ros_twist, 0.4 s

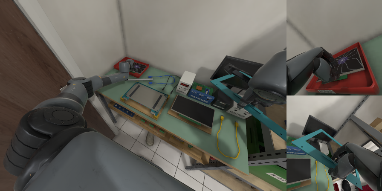R 463 -211 316, 12 -12 -99, 74 -65 17, 27, tips 17 26 123, 26 69 125, 6 70 124, -14 43 57. L 761 478 56, 39 15 -91, -85 -32 -42, 18, tips 15 -27 124, 25 -60 124, 6 -62 123, -13 -41 60. Base. Camera 119 34 605, 56 28 -78, 46 -89 0

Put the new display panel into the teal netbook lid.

right_twist: {linear: {x: 0.000, y: 0.000, z: 0.000}, angular: {x: 0.00, y: 0.00, z: 0.00}}
right_gripper: {position: 0.012}
right_thumb: {thumb_x: 0.000, thumb_y: 0.000, thumb_z: 0.000}
right_index: {index_x: 0.000, index_y: 0.000, index_z: 0.000}
right_middle: {middle_x: 0.000, middle_y: 0.000, middle_z: 0.000}
right_ring: {ring_x: 0.000, ring_y: 0.000, ring_z: 0.000}
left_twist: {linear: {x: -0.043, y: -0.072, z: 0.163}, angular: {x: 0.04, y: -0.10, z: -0.11}}
left_gripper: {position: 0.014}
left_thumb: {thumb_x: 0.000, thumb_y: -0.005, thumb_z: 0.000}
left_index: {index_x: -0.002, index_y: -0.001, index_z: 0.002}
left_middle: {middle_x: 0.000, middle_y: 0.000, middle_z: 0.000}
left_ring: {ring_x: 0.001, ring_y: 0.000, ring_z: 0.010}
cmd_vel: {linear: {x: 0.000, y: 0.000}, angular: {z: -0.002}}
